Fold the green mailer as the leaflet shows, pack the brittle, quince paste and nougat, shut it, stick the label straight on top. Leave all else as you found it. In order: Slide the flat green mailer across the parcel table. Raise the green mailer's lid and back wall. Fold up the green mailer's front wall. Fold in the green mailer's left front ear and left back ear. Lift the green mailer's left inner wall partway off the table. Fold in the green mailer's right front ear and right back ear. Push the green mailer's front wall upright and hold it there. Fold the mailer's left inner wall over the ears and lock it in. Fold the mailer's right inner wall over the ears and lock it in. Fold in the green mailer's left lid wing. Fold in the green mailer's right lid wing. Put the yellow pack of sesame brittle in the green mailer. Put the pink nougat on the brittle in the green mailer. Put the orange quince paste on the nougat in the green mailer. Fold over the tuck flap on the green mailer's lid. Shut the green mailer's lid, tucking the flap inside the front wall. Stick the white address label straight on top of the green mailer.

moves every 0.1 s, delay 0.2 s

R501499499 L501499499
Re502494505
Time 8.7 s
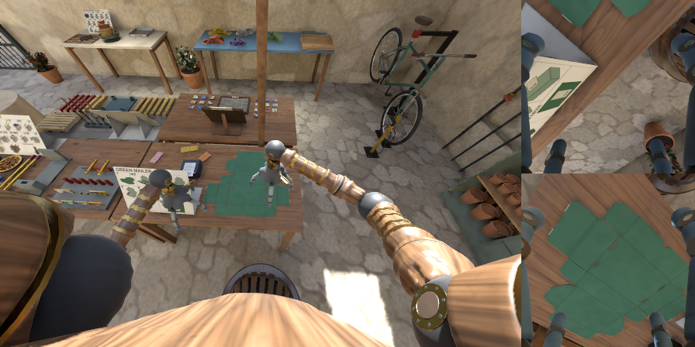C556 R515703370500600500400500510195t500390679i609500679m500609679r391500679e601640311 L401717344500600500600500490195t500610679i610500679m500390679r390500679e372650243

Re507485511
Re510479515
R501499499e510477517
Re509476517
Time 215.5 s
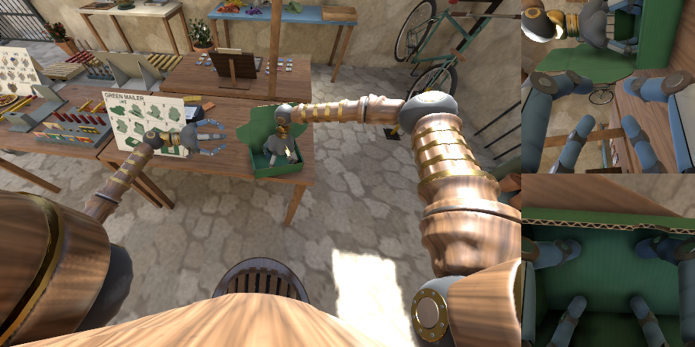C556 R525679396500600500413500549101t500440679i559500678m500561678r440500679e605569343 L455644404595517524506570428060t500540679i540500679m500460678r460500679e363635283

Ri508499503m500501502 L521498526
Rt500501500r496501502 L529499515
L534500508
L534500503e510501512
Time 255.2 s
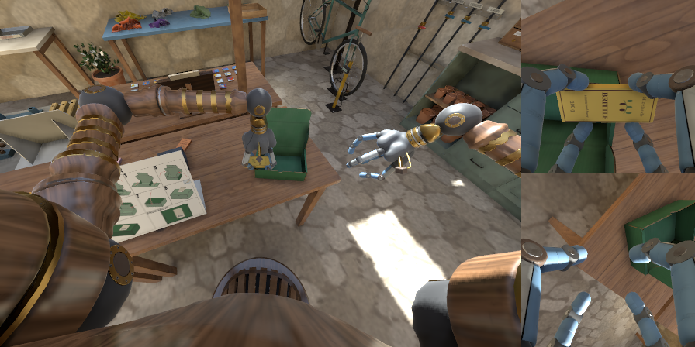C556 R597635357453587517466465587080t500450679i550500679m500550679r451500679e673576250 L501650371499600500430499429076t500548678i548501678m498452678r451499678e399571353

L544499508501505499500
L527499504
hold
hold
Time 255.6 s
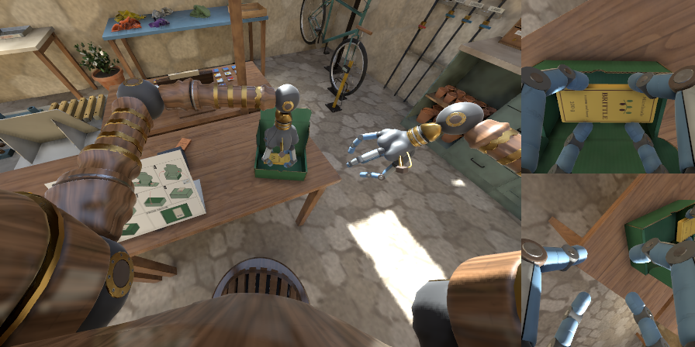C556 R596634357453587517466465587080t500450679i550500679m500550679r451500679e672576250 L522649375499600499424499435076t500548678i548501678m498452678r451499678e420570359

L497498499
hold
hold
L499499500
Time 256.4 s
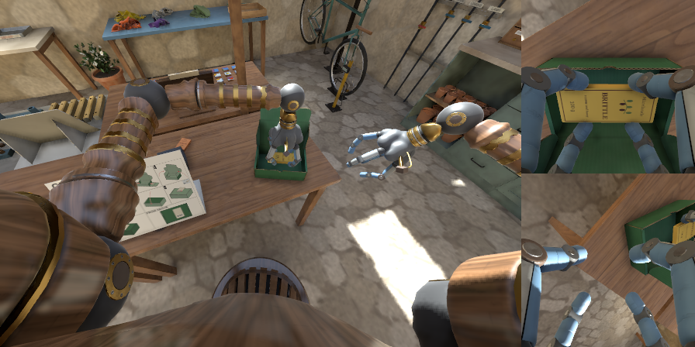C556 R596634357453587517466465587080t500450679i550500679m500550679r451500679e672576250 L524649376500600500424500435076t500548678i548501678m498452678r451499678e421571360

L500503511
L501508523
L501513524
L500517519e510506501
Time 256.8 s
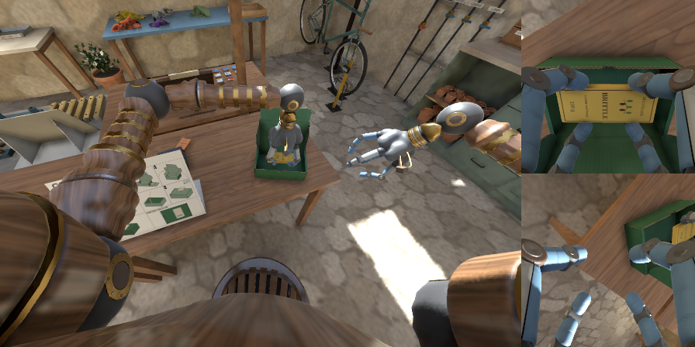C556 R596634357453587517466465587080t500450679i550500679m500550679r451500679e673576250 L525650378500600500424500435076t500548678i548501678m498452678r451499678e422571360

L500521511
L500525505
L499528502
L499528501
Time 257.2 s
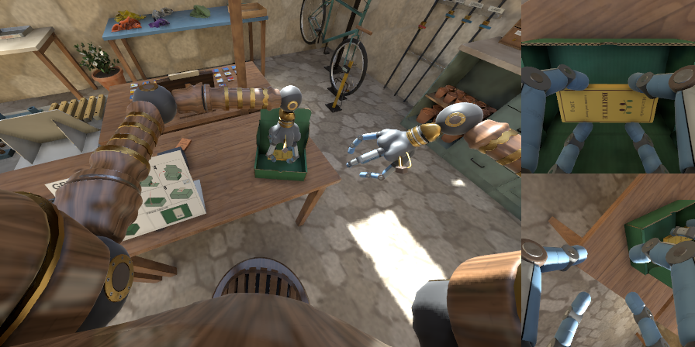C556 R596635357453587517466465587080t500450679i550500679m500550679r451500679e672576249 L525658386500600499424499435076t500548678i548501678m498452678r451499678e425575360

L499526501e504515498
L499521500e505510499
L499517499
L499513499
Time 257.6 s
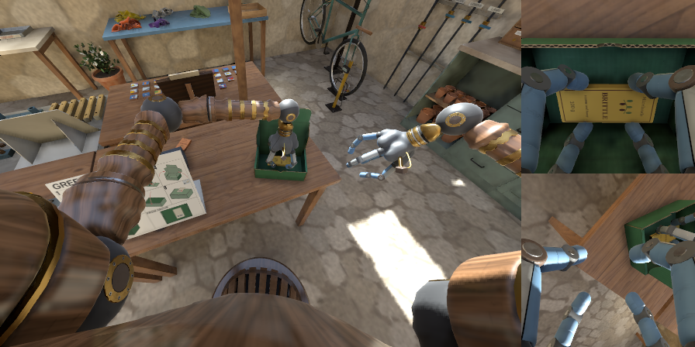C556 R596635357453587517466465587080t500450679i550500679m500550679r451500679e673576250 L525671388500600499424500435076t500548678i548501678m498452678r451499678e426582359

L499510500
L499509499t499492497i490493497m504511496r512508496
L499505499t500497499i497497499m503504499r504503499
L499501499t500501500i501500500m500499500r499500500
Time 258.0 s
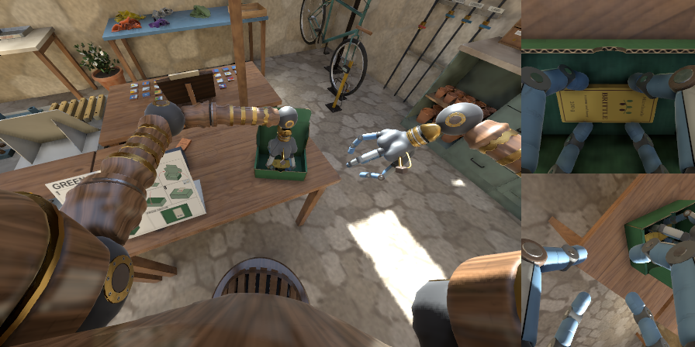C556 R596635357453587517466465587080t500450679i550500679m500550679r451500679e672576250 L525677388500600500424500435076t500548678i548501678m498452678r451499678e427586359

Lt500501500i502500500r499500500
Lt500502500i502499500m501498500r498501500
Lt500503500i503499500m501498500r498501500
Lt500506500i506499500m502493500r494502500
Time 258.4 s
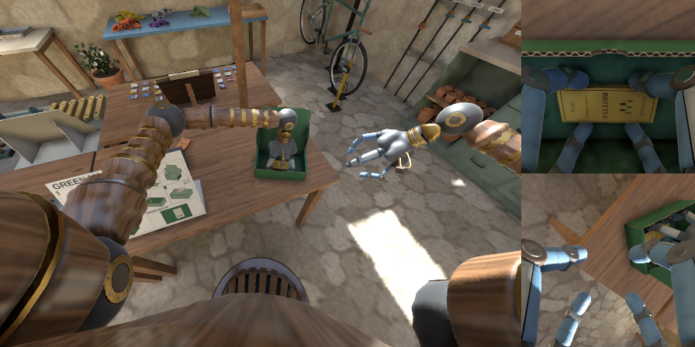C556 R596635357453587517466465587080t500450679i550500679m500550679r451500679e672576250 L525679388500600500424500435079t500550678i549502678m497451678r449498678e427587358

Lt500508500i509498500m502491500r492502500
Lt500506500i507499500m502493500r494501500
Li503499500r498501500
hold
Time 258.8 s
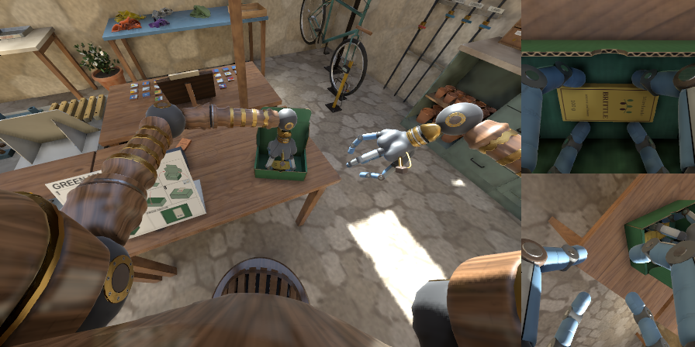C556 R596635357453587517466465587080t500450679i550500679m500550679r451500679e672576250 L525679388500600500424500435090t500556678i555501678m499445678r444499678e427587358

hold
L499490499
L499480499t500500501i500500501
L499472498e500484503
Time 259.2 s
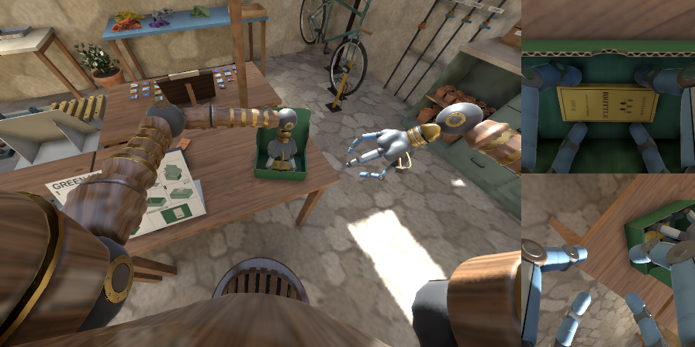C556 R596635357453587517466465587080t500450679i550500679m500550679r451500679e672576250 L525679388500600500424500435097t500559678i558500678m500442678r441500679e427587358

L499468497e499482503
L499463496e499481503
L498462493e497482502
L497463486e497481502
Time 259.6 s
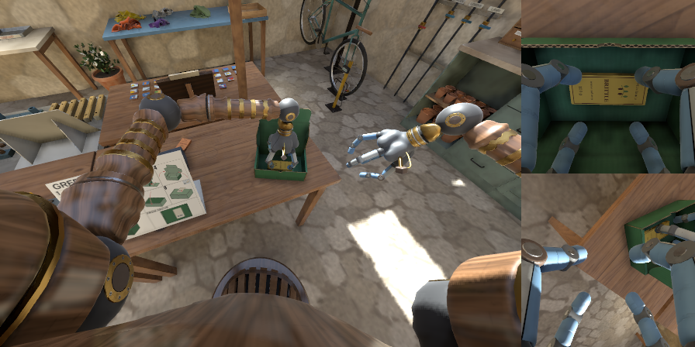C556 R596635357453587517466465587080t500450679i550500679m500550679r451500679e673576250 L525666387500600500424501435097t500559679i558500679m500442678r442500679e425581359

L497468477
L497473466
L496479461
L496488474
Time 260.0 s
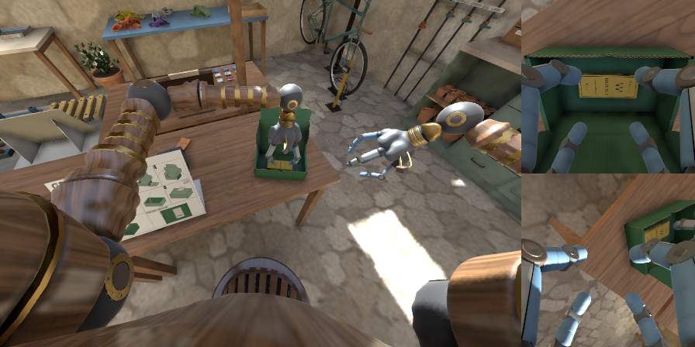C556 R596634357453587517466465587080t500450679i550500679m500550679r451500679e673576250 L525650380501600501424501435097t500559679i558500679m500442678r442500679e422572360

L498496491
hold
hold
hold
